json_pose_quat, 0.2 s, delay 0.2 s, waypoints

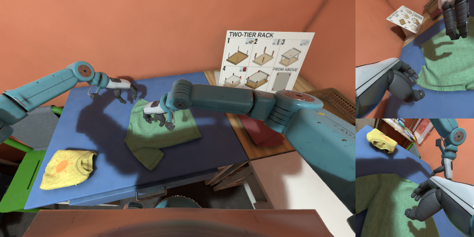R 458 95 853, 1 3 -100, 41 91 3, 34, tips 15 22 124, 21 71 126, 4 72 126. L 599 240 848, 2 -4 -100, -58 81 -4, 34, tips 15 -22 124, 21 -72 125, 4 -72 125. Base. Head 0 55. Camera 155 0 1315, 57 0 -82, 0 -100 0
{"right": {"position": [0.458, 0.095, 0.853], "rotation": [0.001, 0.207, 0.978, 0.014], "gripper": 0.034, "thumb": [0.015, 0.022, 0.124], "index": [0.021, 0.071, 0.126], "middle": [0.004, 0.072, 0.126]}, "left": {"position": [0.599, 0.240, 0.848], "rotation": [0.003, -0.304, 0.953, -0.020], "gripper": 0.034, "thumb": [0.015, -0.022, 0.124], "index": [0.021, -0.072, 0.125], "middle": [0.004, -0.072, 0.125]}, "base": [0.000, 0.000, 0.000], "head": [-0.001, 0.959]}

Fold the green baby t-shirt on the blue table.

{"right": {"position": [0.513, 0.039, 0.853], "rotation": [0.003, 0.342, 0.940, 0.009], "gripper": 0.035, "index": [0.021, 0.071, 0.125]}, "left": {"position": [0.617, 0.226, 0.850], "rotation": [0.004, -0.380, 0.925, -0.018]}, "base": [0.000, 0.001, 0.000], "head": [-0.015, 0.956]}
